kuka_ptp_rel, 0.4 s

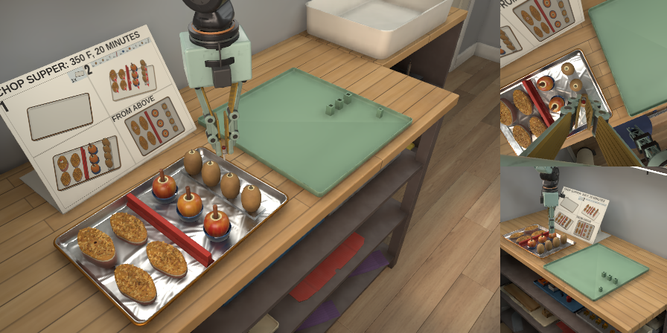R joints -23 41 93 -1 46 55, 793 316 147, -1 -2 -100, -52 -85 2, 11. Torso joints 158. Camera 211 810 728, 54 -53 -65, -71 -71 -1

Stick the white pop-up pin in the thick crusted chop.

PTP_REL {A1 -4.97, A2 3.72, A3 -8.60, A4 0.40, A5 4.50, A6 -5.15}
GRIP(6.9)
